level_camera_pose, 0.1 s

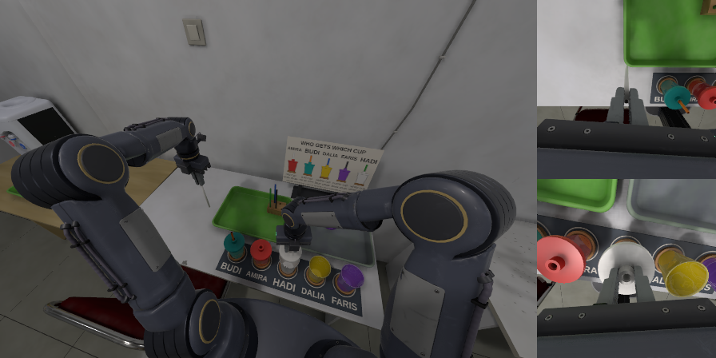R 81 636 291, 1 100 0, 100 -1 -2, 20. L -265 492 491, 0 100 0, 94 0 -35, 6. Base. Camera 789, 0 70 72, 100 0 0
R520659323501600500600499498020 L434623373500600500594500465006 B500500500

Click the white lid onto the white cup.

R520660322500600499600500498012 L434623373500600500594500465000
